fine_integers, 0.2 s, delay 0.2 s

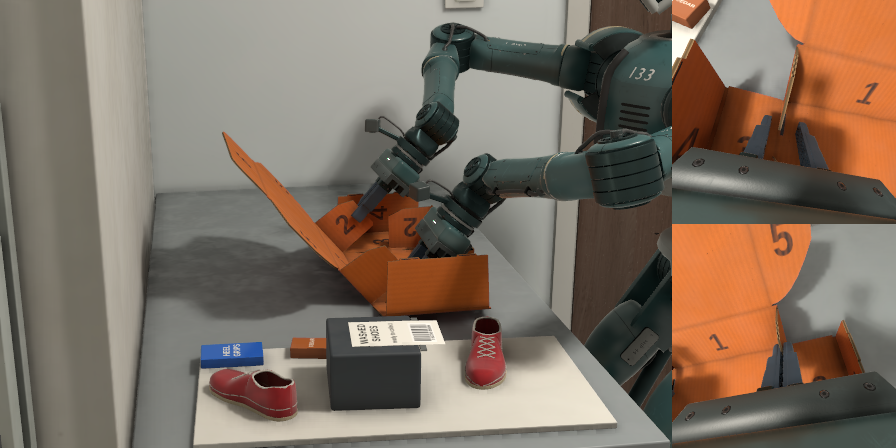R 547 -114 75, 67 3 -74, 3 -100 -1, 2. L 520 135 32, 62 -2 -78, -2 -100 1, 35. Base. Camera 846 1620 600, -14 -94 -30, -99 15 -1
54717,-11357,7518,-29088,-397,-11254,185,51966,13477,3225,29539,-214,10256,3501,0,0,0

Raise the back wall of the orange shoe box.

53112,-11369,4767,-30275,-563,-7813,293,52063,13586,2570,29507,-232,10434,3501,-1,18,0
